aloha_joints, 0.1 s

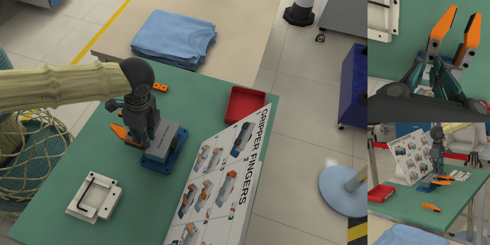R joints 128 19 52 87 -51 -74 51, 799 -25 101, -1 0 -100, 2 100 0, 16. Torso joints 456. Camera 1060 -401 787, -21 55 -81, 92 38 2
[2.243, 0.327, 0.913, 1.514, -0.884, -1.286, 0.891, 0.14, 0.456]

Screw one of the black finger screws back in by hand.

[2.189, 0.352, 1.005, 1.515, -0.960, -1.337, 0.440, 0.14, 0.455]
